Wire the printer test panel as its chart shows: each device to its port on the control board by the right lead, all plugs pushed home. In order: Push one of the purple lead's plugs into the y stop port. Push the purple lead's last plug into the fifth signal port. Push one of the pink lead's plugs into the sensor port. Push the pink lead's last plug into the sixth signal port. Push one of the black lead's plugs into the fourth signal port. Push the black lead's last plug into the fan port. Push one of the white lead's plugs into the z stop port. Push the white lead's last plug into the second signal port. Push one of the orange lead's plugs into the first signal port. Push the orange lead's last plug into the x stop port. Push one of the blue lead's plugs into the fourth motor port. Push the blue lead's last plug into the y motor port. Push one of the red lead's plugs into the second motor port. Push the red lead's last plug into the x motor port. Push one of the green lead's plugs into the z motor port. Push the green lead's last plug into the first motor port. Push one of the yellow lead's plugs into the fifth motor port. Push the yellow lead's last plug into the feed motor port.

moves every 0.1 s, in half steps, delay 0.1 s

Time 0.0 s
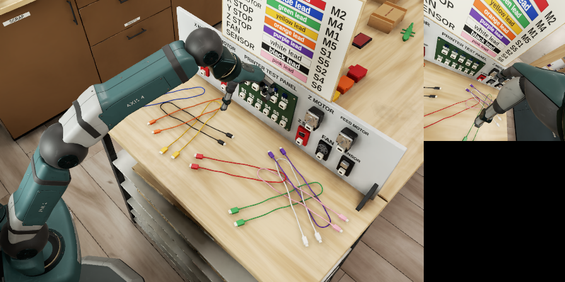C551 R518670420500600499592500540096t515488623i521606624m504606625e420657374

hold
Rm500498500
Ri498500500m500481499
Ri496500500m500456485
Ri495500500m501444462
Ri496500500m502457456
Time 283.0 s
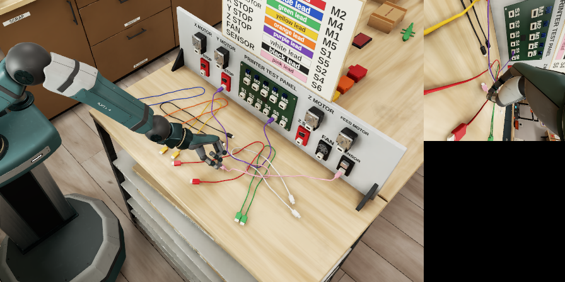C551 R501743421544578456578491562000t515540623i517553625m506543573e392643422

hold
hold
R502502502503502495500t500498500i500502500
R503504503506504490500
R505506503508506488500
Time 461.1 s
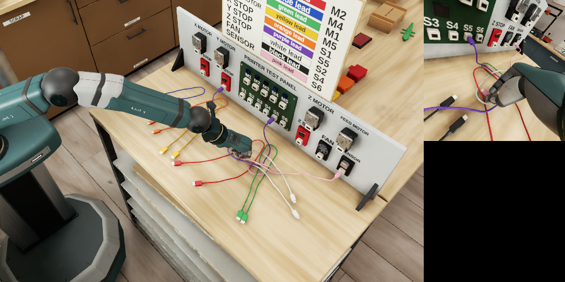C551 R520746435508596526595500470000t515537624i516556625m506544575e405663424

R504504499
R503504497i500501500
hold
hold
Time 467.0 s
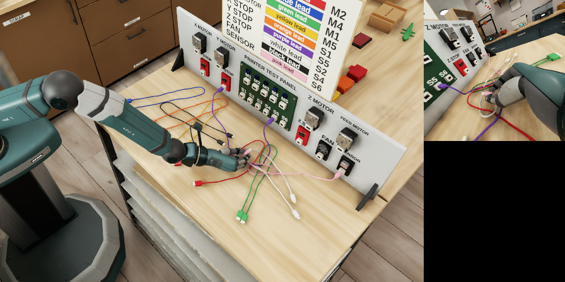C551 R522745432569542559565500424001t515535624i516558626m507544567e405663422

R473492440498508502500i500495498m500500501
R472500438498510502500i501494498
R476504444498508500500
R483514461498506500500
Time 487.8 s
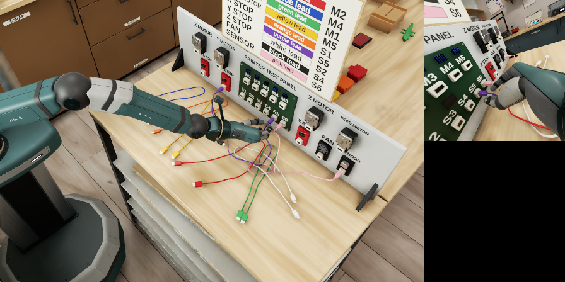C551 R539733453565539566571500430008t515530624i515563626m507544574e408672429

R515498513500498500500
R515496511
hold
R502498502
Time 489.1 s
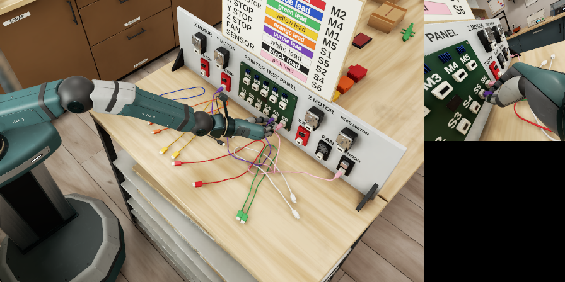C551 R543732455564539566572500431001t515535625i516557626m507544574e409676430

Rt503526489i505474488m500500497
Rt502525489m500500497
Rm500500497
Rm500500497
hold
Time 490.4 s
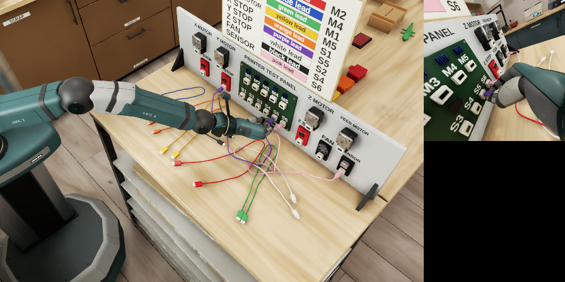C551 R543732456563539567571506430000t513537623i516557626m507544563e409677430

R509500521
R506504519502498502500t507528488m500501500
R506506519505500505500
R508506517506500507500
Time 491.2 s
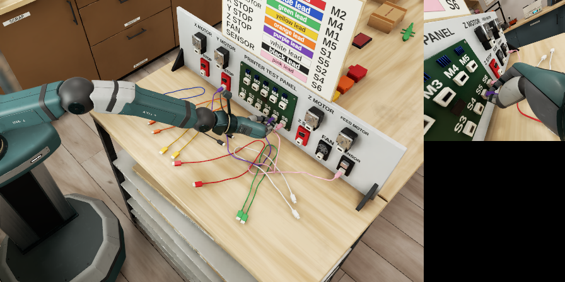C551 R544732456563539568570509430000t512537623i516557626m507545563e409677431

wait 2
R504506509497498497500t504516494i503482493
R501506506495498495500t500502500i500498500
R498506502495498495500t500498500i500502500
R496506499495498495500t499496500i499504500
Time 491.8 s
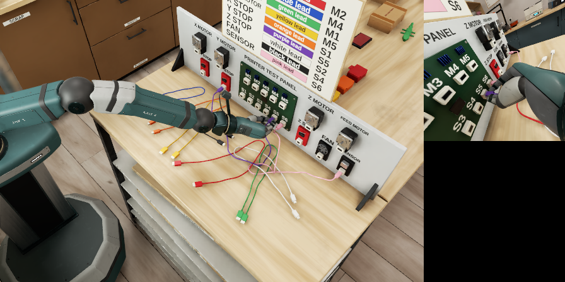C551 R543732456563539567571506430000t512536624i517558626m507545563e409677431

Rt500495500i499505499m500500502
R497502497t502495500i499504499m500498504
R499498496t503497500i499502499m500499508
Rt502499501m500499504
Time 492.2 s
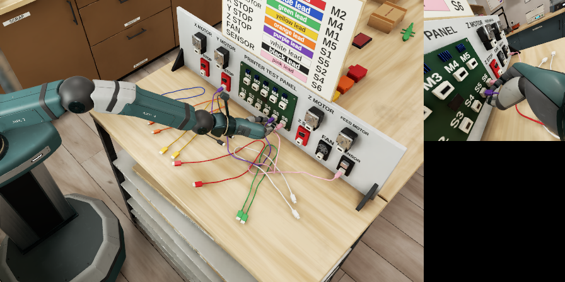C551 R543733456563539567572503430007t512532624i516563626m507545565e409676431

Rt501500501m499500502
Rm499500502
Rt501500500
R498500502
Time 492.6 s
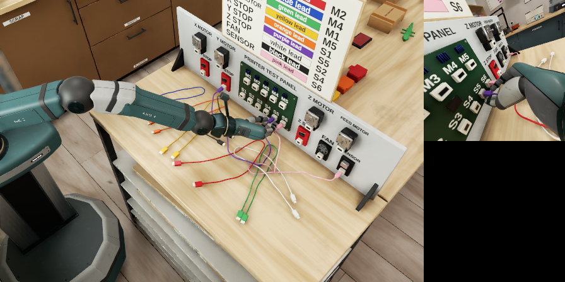C551 R543733455564539567571503430008t514531625i515563625m506543570e409676430

Rm500500502
R498498500m500500502
R492488493500500500500i500499500m500500502
R482478485500502500500t500496500i500503500m500500502
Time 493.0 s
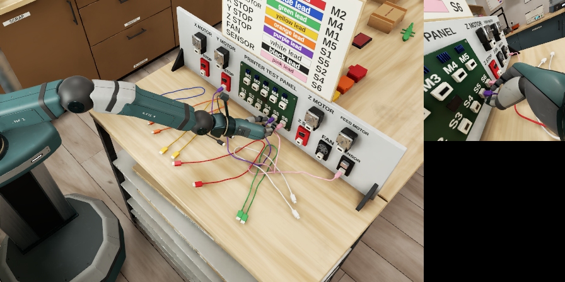C551 R542733455564539567571503430008t515530624i515564625m506543572e409676430

R471470478m500500502
R462466476498502500500t500497500
R446458477490498502500
R430454487479494505500
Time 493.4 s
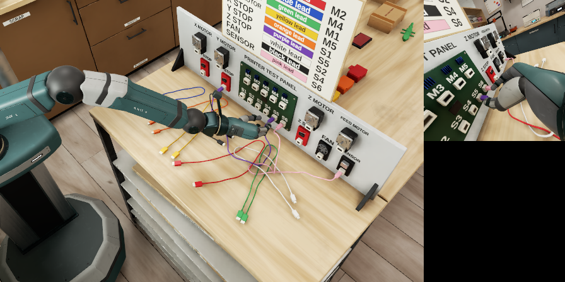C551 R536726451565540565570502429013t515527624i515566625m506543574e405666429

R424456506461484508500
R426468526445474512500
R431478540436466514500
R434486545436462514500
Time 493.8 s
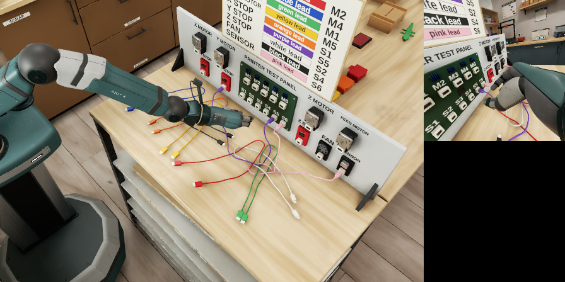C551 R520719452554562557579486441013t515527624i515566625m506543574e395648428

R437492549437458514500
R439498550437456514500
R439502550439454511500
R439504550441452511500
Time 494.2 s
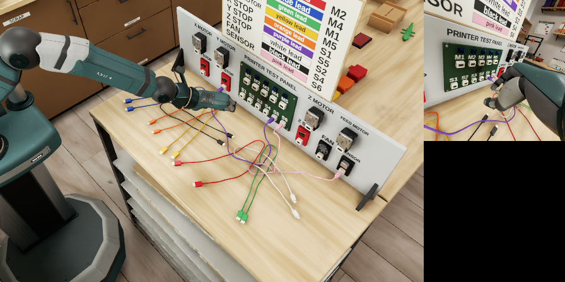C551 R508719458536585539592474472013t515527624i515566625m506543574e387639431

R437504549443450510500
R437502549444448508500
R437498549446444508500
R439498548448442507500
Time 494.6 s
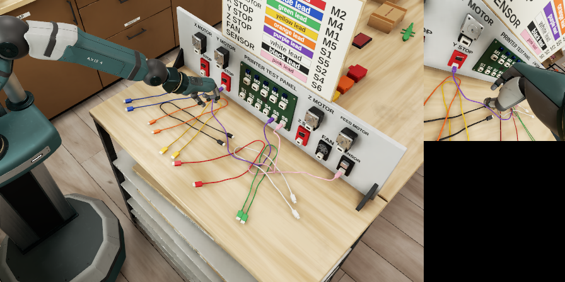C551 R493720468521598506595478523013t515527624i515566625m506543574e381634434

R445500547452444506500
R450502542458450505500
R462502531470462504500
R474500522480474502500
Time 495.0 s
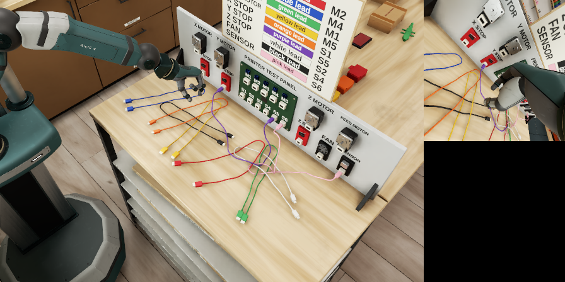C551 R481720475520596482579495562013t515527624i515566625m506543574e376631437

R488500511490486502500
R495500505
R498500502500500500500
hold
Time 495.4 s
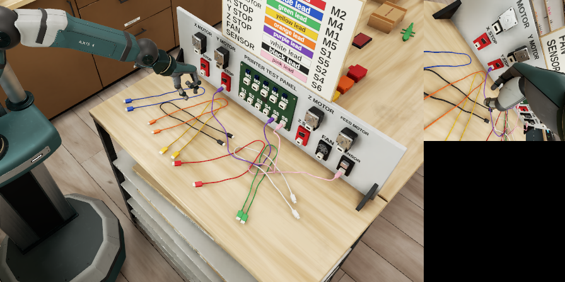C551 R479720477521595477573500568013t515527624i515566625m506543574e375630438

hold
hold
B506500500
B517500500
B529500500
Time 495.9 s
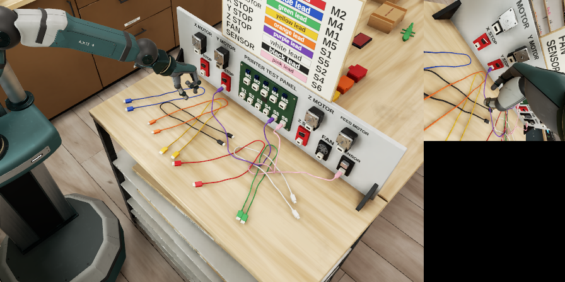C551 R479720477522595477573500568013t515527624i515566625m506543574e375630438

B540500499
B550500499
B558500499
B563500499
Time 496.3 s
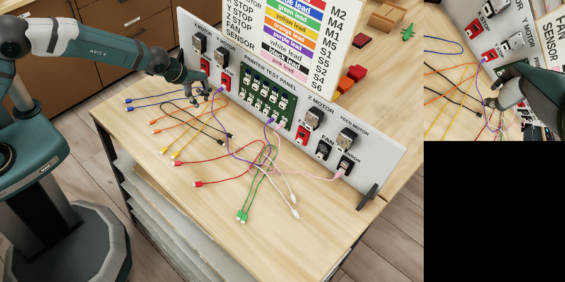C551 R488720468522595477573500569013t515527624i515566625m506543574e386630427

B566500500
B568500500
B567500501
B564500501
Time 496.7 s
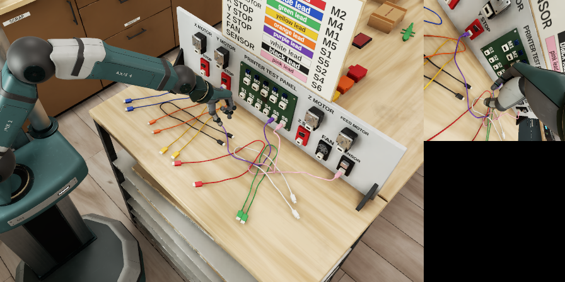C551 R509720446522595477573500569013t515527624i515566625m506543574e405630407

B559500501
B550500501
B540500501
B530500500
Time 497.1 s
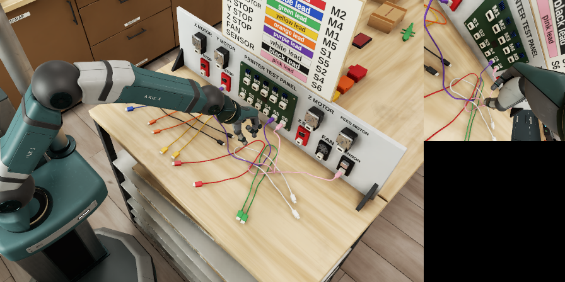C551 R526720428522595478573500569013t515527624i515566625m506543574e422630389

B518500500
hold
hold
hold
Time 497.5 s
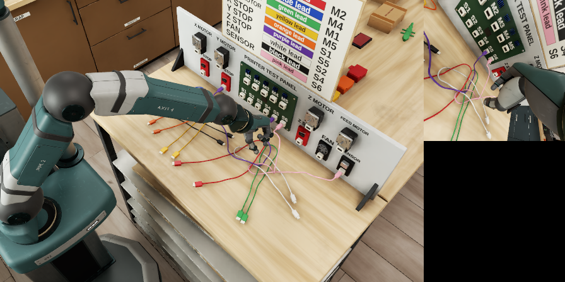C551 R533720422521595478573500569013t515527624i515566625m506543574e428630383

R502500498
hold
hold
R489506515500498500500
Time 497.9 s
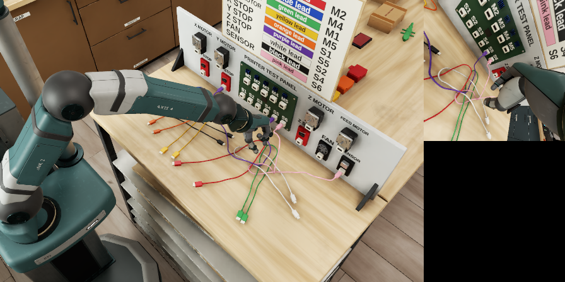C551 R532720422522595477573500569013t515527624i515566625m506543574e428630383

R476512530500494500500
R459516554500488500500
R445518577500484500500
R437520596500480500500
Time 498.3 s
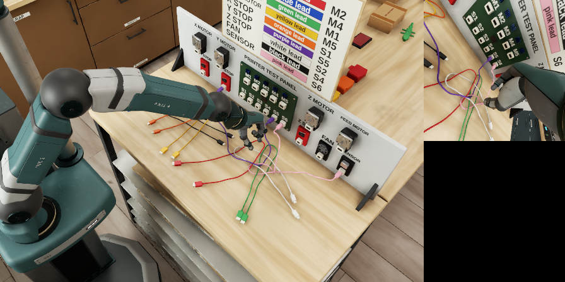C551 R527722428523595479569500572013t515527624i515566625m506543574e427630385

R436524602500478500500
R448542591500482500500
R460560572500486502500
R473556553500490502500
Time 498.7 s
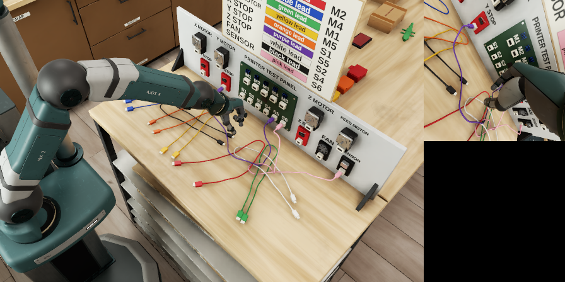C551 R515728447526595482558500581013t515527624i515566625m506543574e424630392

R481540535
R489520517
R495506507
R498500502500498500500
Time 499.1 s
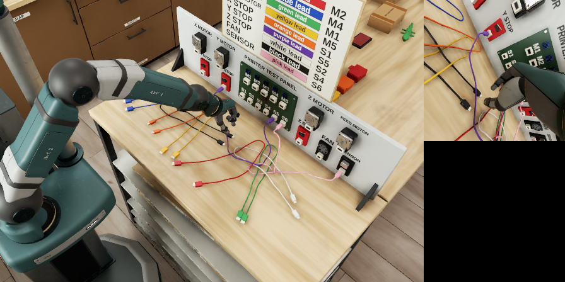C551 R511737455526595483555500584013t515527624i515566625m506543574e427634397

hold
hold
R488508490502504502500
R475520479505508503500
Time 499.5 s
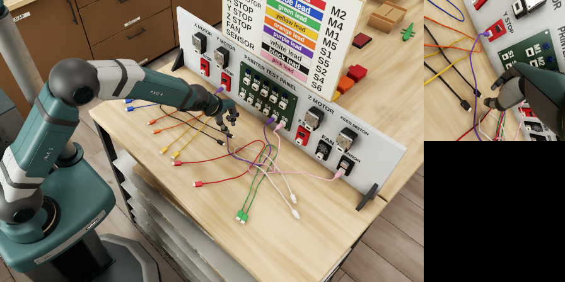C551 R511737455526595483554500584013t515527624i515566625m506543574e427634397

R469526472505510505500
R469530472503510505500
R479530478503506503500
R487528486
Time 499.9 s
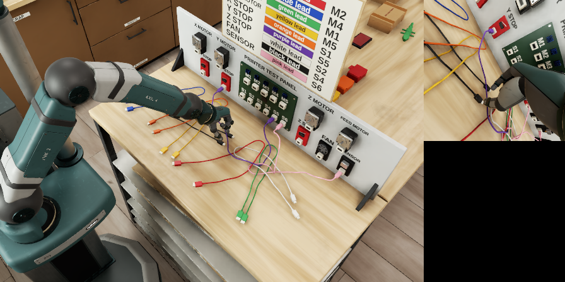C551 R505742450522596485559499581013t515527624i515566625m506543574e425633396

R494526493
R497524497
R498516498
hold
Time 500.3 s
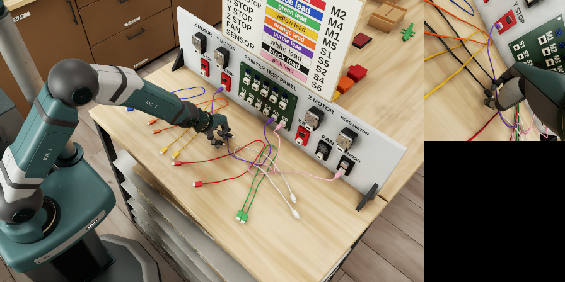C551 R504748449521596485560499580013t515527624i515566625m506543574e427634396

Rt501505500i500496500
hold
hold
Rt501506500i500495500
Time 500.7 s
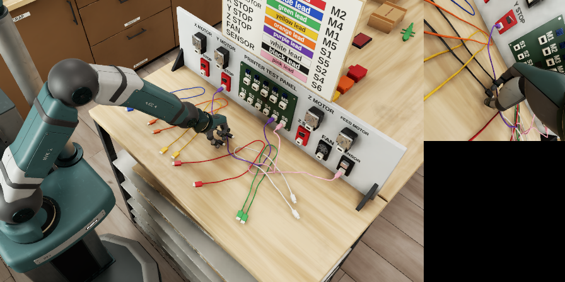C551 R503748448521596485560499580011t514528625i515565625m506543574e427634396

Ri500496500
Rt501506500i500495500
Rt501507499i501495500
Rt501508499i501495500
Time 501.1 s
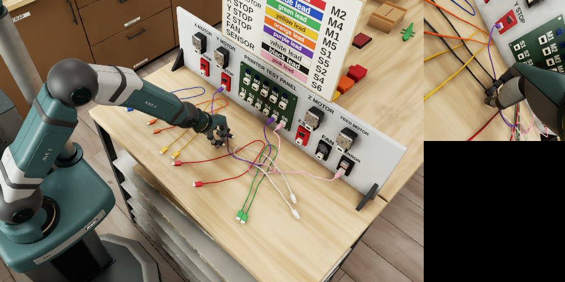C551 R503748448521597485560500580007t514530625i515560625m506543574e427634396

Rt501508499i501495500
Rt501503499i500499499
Rt502507498i501496498m500500499
Rt502511497i501492497m500500497
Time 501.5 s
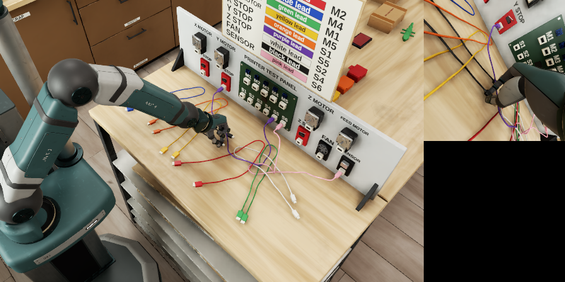C551 R504748448521596485560499580002t514533625i516557626m506543574e427634396

Rt503512496i502490496
Rm500500497
Ri502490497m500500497
Rm500500497
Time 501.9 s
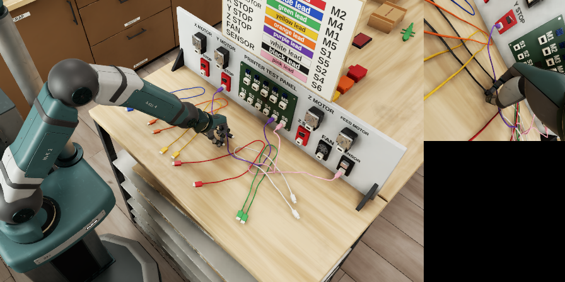C551 R504748448522596485560499580001t514534624i516556625m506543571e427634396

hold
Ri501491497m500500497
hold
R498500500498500502500
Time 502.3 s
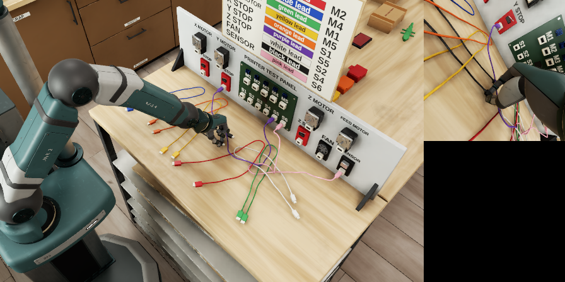C551 R504748448522596485560499580001t514534624i517556625m506544569e427634396

R499486496499502504500t502512497m500500497
R495470495
R484456491t502508498i501494498m500500497
R466450485498498500500t502505499i501496499m500501499
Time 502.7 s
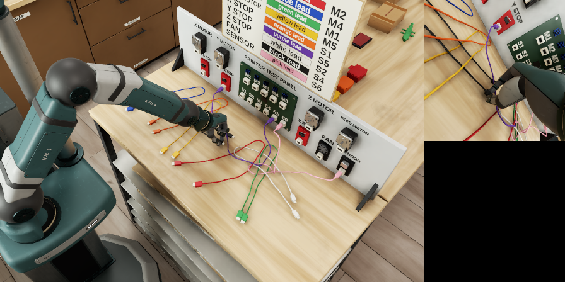C551 R503745448520597484561500579001t514534624i516556625m506544565e425632395

R448448477m500501501
R437466473500498500500t501506498m500500502
R432504470500498500500t501507498i501493498m500500501
R439536474t501508498i501492497
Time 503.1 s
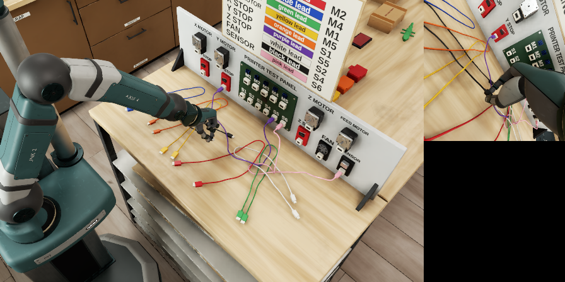C551 R493736443520597485560500580002t515534625i516557626m506545565e415624389

R455546481498498502500t501506498i501493497m500500499
R471540488t500505499i500494498
R484534493i500495499m500500501
R493528497
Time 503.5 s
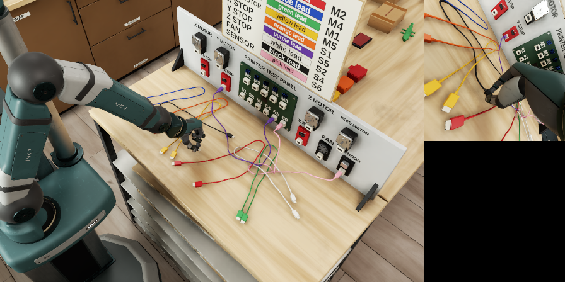C551 R484743439520597485558501581002t515534624i516557625m506544565e414623389

R498524500
R500516502
R500508500
Rt501507498i501495498
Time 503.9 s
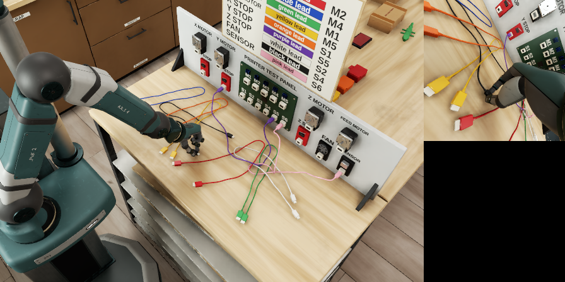C551 R483748439520597485558501581002t514534625i516556626m506544566e416625390

Rt501508498i501494498
Rt501510497i501493497m500500498
Rt501505499i501496499m500500499
Rt500499500i500500501m500500501
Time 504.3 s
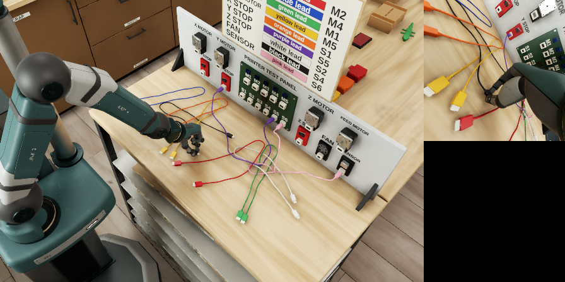C551 R483748439520597485558500581002t514534625i516556625m506545566e416625391

Rt500497500i500502500m500500501
Rt500496500i499505500
Rt500492499i499512499m500500502
Rt501492500i499513500m500498504
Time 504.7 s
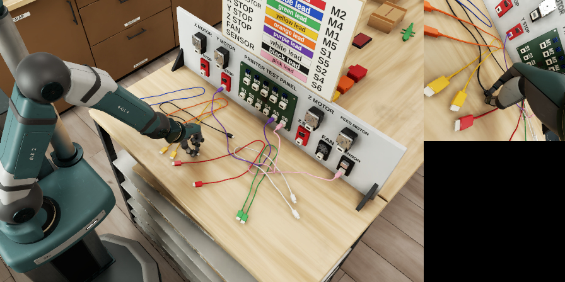C551 R483748439520597485559500581005t514531625i516557625m506545566e416625391

Rt501492500i499514500m500499504
R500506500t502494500i499511501m500499504
R500496500500498500500i499508501
R500478500500498498500t502504500i500502501m500500504
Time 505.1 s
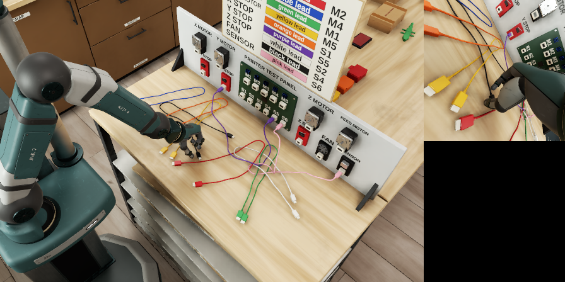C551 R483748439520597485558501581015t514526624i515567624m507543570e416625391

R514464509500498498500t501519496i502486497m500501500
R537462521499496496500t502532490i504471491m500500498
R561472536497496497500t500498501i500499501m500500501
R580482546497494495500t499488503m500500502
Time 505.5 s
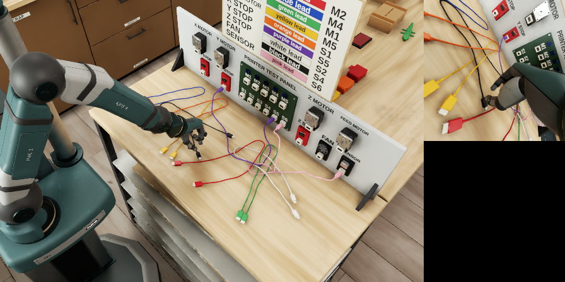C551 R486742441522596485557500582000t516539621i517558622m507544572e414624389

R584488549497494495500i498512504
R584490549497494495500
R573492544499496494500
R554492533499496496500
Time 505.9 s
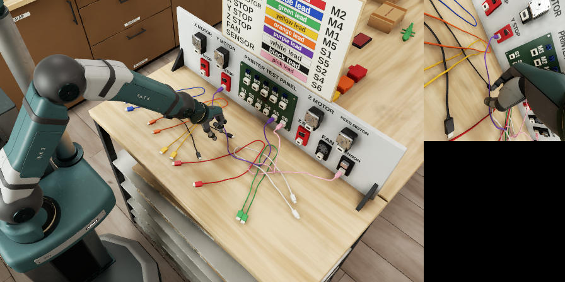C551 R503739451525595483554501584012t515528624i515566625m507544574e423631395

R531494520
hold
hold
hold
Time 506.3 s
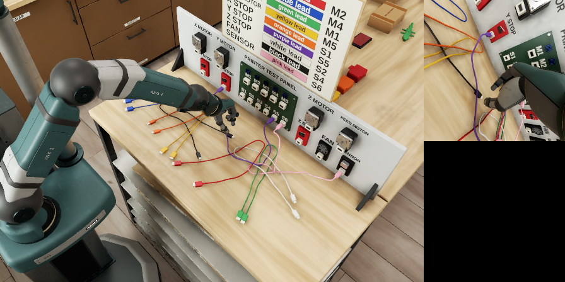C551 R511738456527595483552501585013t515527624i515566625m507544574e427635398

hold
R509512494500500498500t500502500i500497499
R520524489499500496500t501506499i501493498m500500499
R522532489t500501500i500498500m499500500
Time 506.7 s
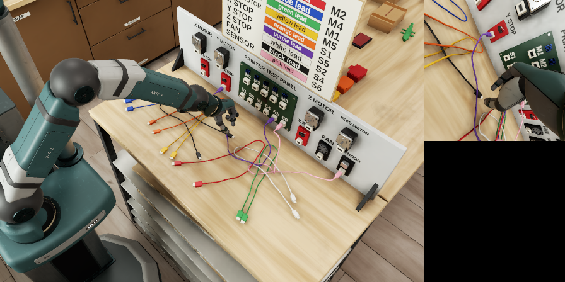C551 R511738456527595483552500585013t515527624i515566625m507544574e427635398

R518532490500500498500t500504499i500496499m500500499
R512528491t500506499i501494499m500500497
R505524497502500498500t500499500i500501500m500500501
R495520503t500502500i500498500m499500500
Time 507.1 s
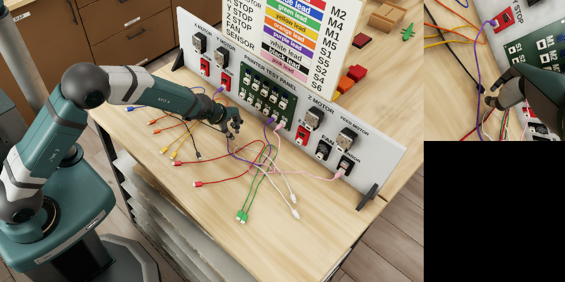C551 R516745454529594482553500585005t515532623i516560624m506544572e431639399

R485512507500498500500t500496501i499506501m500500502
R482506510500496500500m500500501
R482504510500496500500t500496501i499504501
R487504507i500503501m500500501
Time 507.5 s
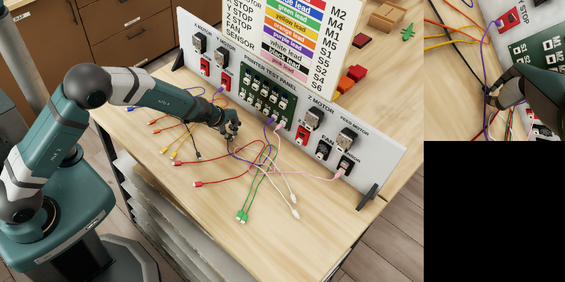C551 R514748455530594483551499586007t515532624i515562625m506544573e431639400

Rt501497501i500502501
hold
R497506503t501504501i500497501
Ri500496500
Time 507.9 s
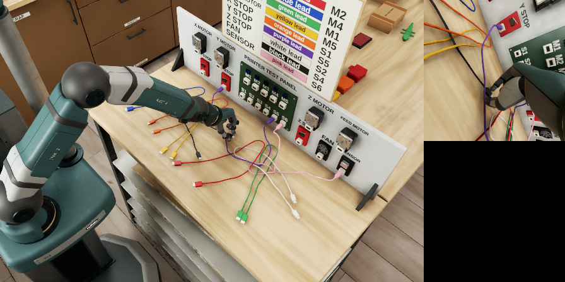C551 R512748456531594483551499586009t514529624i515564625m506544574e431639400

Rt501506500i500495500
Rt501508499i501492499
Rt502508499
R498506498t501506500i501493500
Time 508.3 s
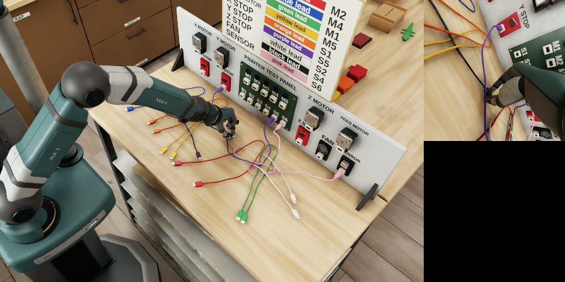C551 R512748456531594483551499586002t514535625i515561626m506544574e431639400

Rt501502499i501495498
Rt501506498i501491497m500500498
R500508498t501509496i502487495m500500497
Rt501510496
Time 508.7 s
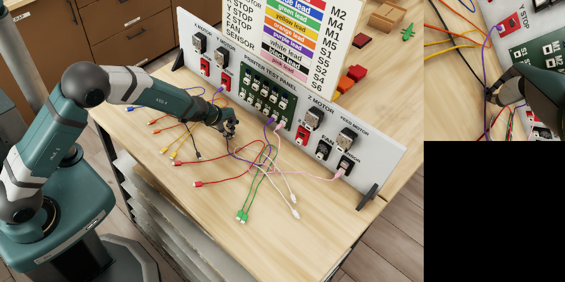C551 R512748456531594483551499586000t515536624i515560626m506544573e431639400

Rt501511497i502487496m500500497
Rt501510497m500500497
Rm500500497
Rm500500497
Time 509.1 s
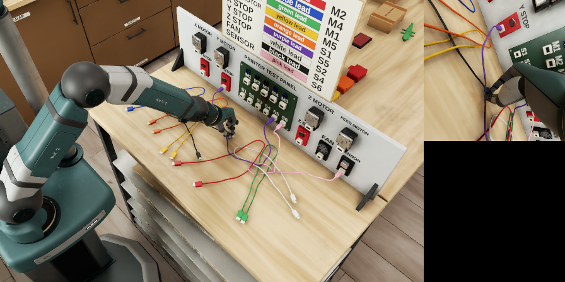C551 R512748456531594483551499586000t515537624i516559626m506544570e431639400

hold
R497504497m500500497
R497492497498500502500
R497478495497500505500
R490460490t501509497i502489496m500500497
